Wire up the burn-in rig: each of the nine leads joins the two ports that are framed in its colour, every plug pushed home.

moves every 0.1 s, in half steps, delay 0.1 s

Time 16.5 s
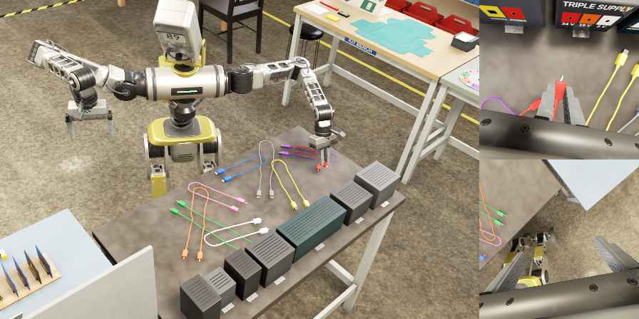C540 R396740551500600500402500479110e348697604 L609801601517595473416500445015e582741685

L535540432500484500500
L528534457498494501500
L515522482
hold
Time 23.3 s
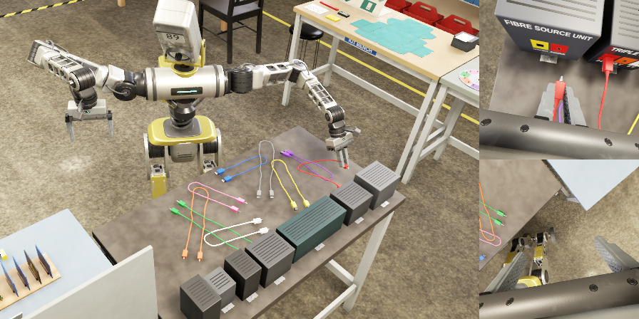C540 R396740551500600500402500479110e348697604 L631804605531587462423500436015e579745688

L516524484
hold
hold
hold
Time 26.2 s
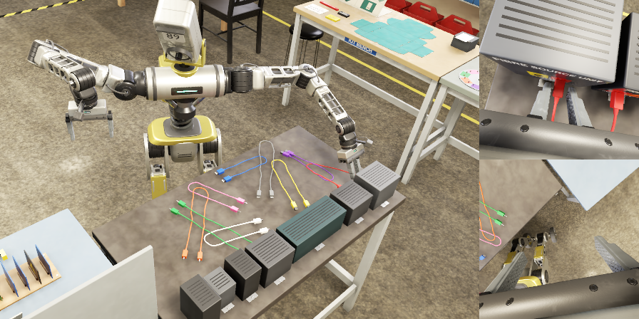C540 R396740551500600500402500479110e348697604 L641808596533586462425500434026e586743676

L437454495500506500500
L417464477500512500507
L402480458500518500500
L395494448501524502500e504498494
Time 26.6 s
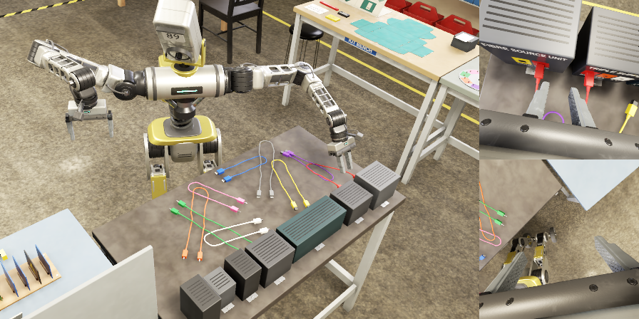C540 R396740551500600500402500479110e348697604 L624800592531586459420500440033e583743682

L392498445503526501500e510500484
L392506447502526499500
L392514447500526500500
L400528451501524502500
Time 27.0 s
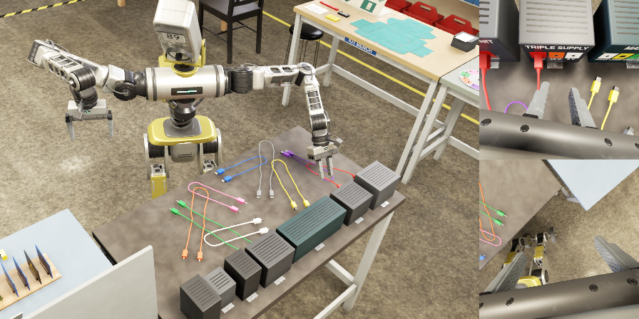C540 R396740551500600500402500479110e348697604 L604800582524586455411501455033e585743679

L413536453501520502500
L436540460500514500500
L464540468500508500500
L485530480
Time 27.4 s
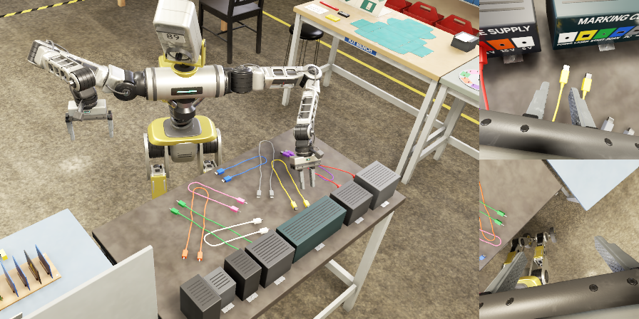C540 R396740551500600500402500479110e348697604 L587808573518587453406501466033e590739668

L497514490499502503500
hold
L501500502500500500500
hold
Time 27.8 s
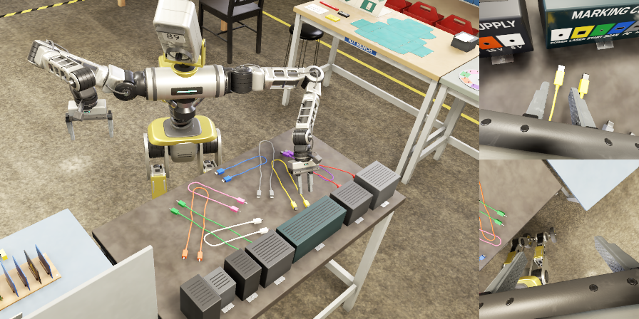C540 R396740551500600500402500479110e348697604 L586811571516587453405500467033e591738663

hold
L504518488
L510536478
L509540476
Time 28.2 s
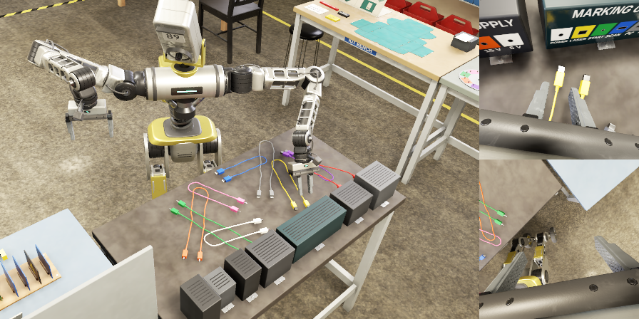C540 R396740551500600500402500479110e348697604 L587813570516587453405500467033e591737662

L506532481
L504522488
L504516492
L503508495
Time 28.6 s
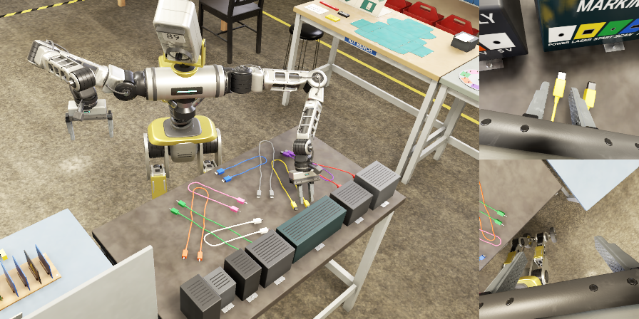C540 R396740551500600500402500479110e348697604 L588820566517587453406500467033e593736654

hold
hold
L500500500500500500467
hold
hold
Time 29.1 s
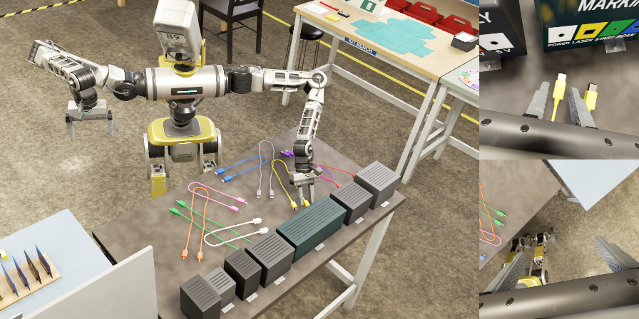C540 R396740551500600500402500479110e348697604 L588820566516587453405500467025e593736652

hold
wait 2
L501478504
L507456508500498500500
L521434518500494500500
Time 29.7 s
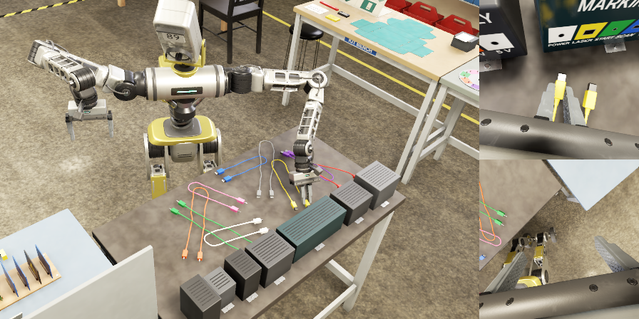C540 R396740551500600500402500479110e348697604 L589819566517587453405500467015e593736654

L538426534500490500500
L559432552500486500500
L575448568500482500500e476506581
L586466577500478500500e472506574
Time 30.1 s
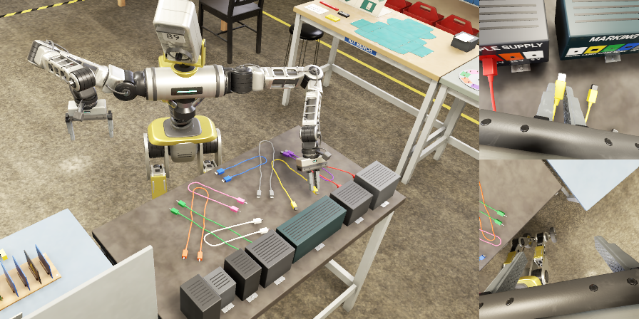C540 R396740551500600500402500479110e348697604 L596804573520587454408500461015e590738668

L589482580500478500500e471506566
L591492580499478498500e472508556
L592502581499476498500e473510547
L591508580500478500500e478506537
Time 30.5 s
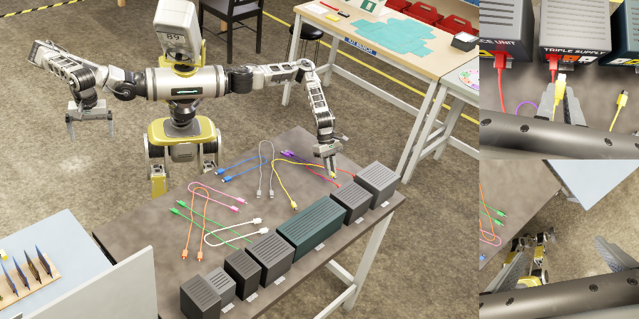C540 R396740551500600500402500479110e348697604 L615799590527586457415500447015e584739682

L589516578500482500500e483504526
L583526567499486498500e490508514
L575534549499490498500
L557538521500494500500
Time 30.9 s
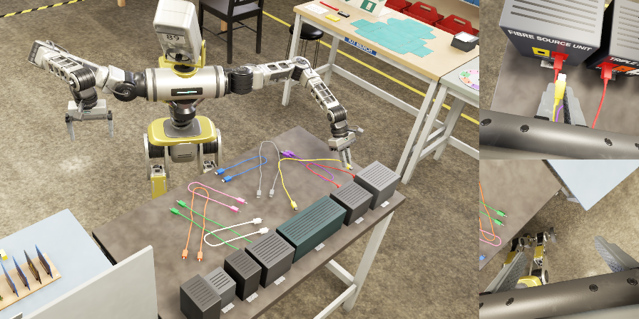C540 R396740551500600500402500479110e348697604 L634803606532586461423500436015e580741688

L537534498
L518518492
L505506496
hold
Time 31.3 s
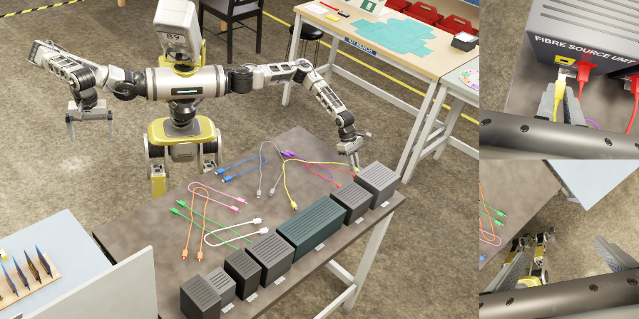C540 R396740551500600500402500479110e348697604 L643809608533586462425500434015e583741684

L500500500
L501500497
L511500488
L518502479502500499500
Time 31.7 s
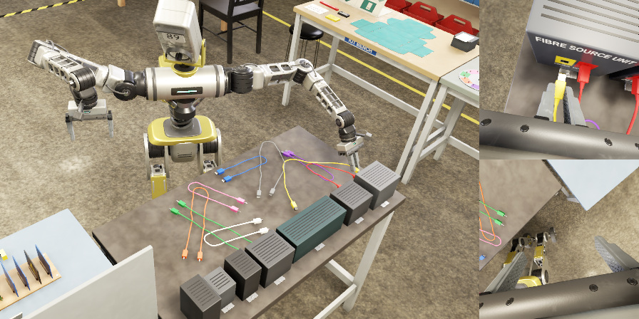C540 R396740551500600500402500479110e348697604 L643809608533586462425500434015e583741683

L520502477
L517500480
L515498482
L515500482
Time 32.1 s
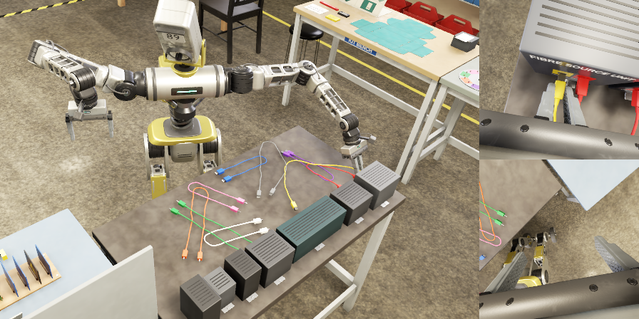C540 R396740551500600500402500479110e348697604 L647809603534586463425501434015e586740678

L518500479
L518500479
L522502476
L520502477
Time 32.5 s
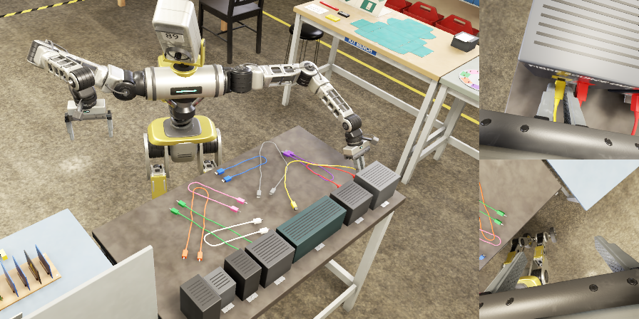C540 R395740551500600500402500479110e348697604 L648809602532588464425500434015e587739674

L512500486
L508500491
L503500495
L499500498
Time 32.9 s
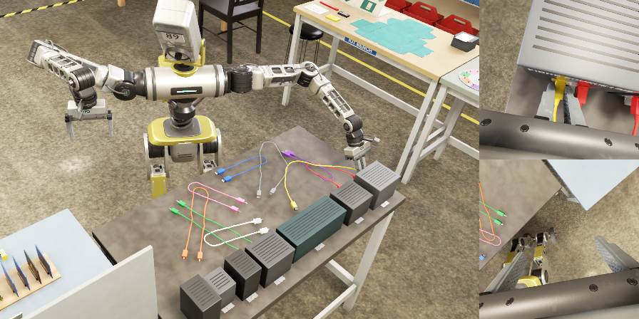C540 R395740551500600500402500479110e348697604 L649809601532587464425500434015e587739674

L497500499497500497500
hold
hold
L499500498498500501511
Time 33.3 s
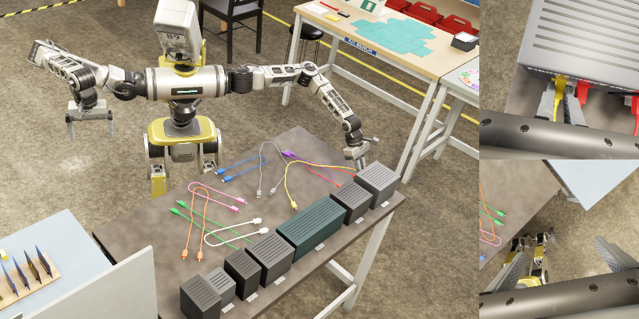C540 R396740551500600500402500479110e348697604 L649810601534586463425501434015e587739675

hold
hold
hold
L497498503
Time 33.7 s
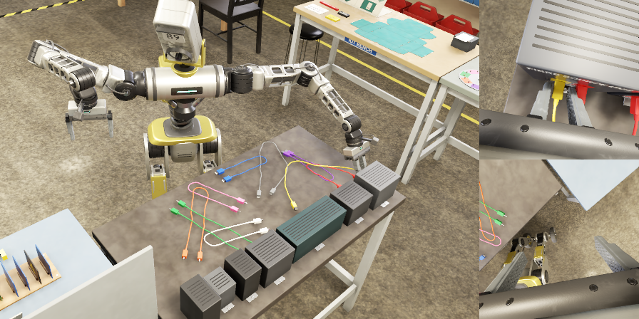C540 R396740551500600500402500479110e348697604 L648809601533586462425500434026e587739675

L488480508
L474462511500502500500e482512535
L445456499500504500500
L416460481500508500507
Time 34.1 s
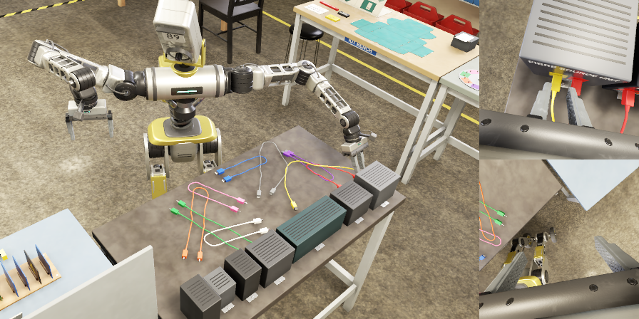C540 R396740551500600500402500479110e348697604 L644804603533586462424500435026e585740679

L395474463502514499500
L386488449500518500500e496498508
L383496444500520500500e503502495
L383500444501522502500e508498487
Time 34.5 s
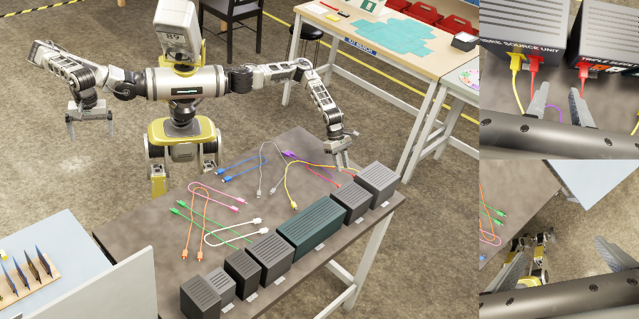C540 R396740551500600500402500479110e348697604 L622799594530586459418501443033e582740684

L382500442499524503500e513494477
L382504442499524503500e519492467
L383508444500524500500e522494453
L385516445500522500500
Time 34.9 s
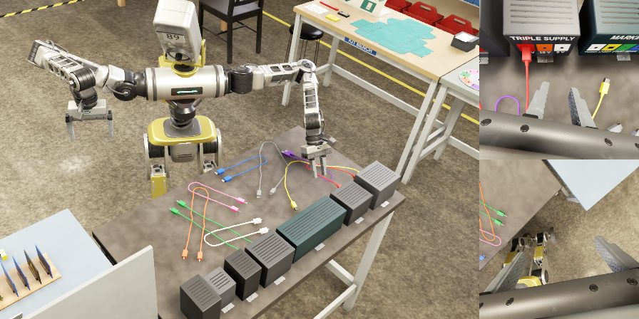C540 R396740551500600500402500479110e348697604 L594800581521586454409500460033e586739677

L394528446501518502500
L410540450501514502500
L440542459500510500500
L470540472
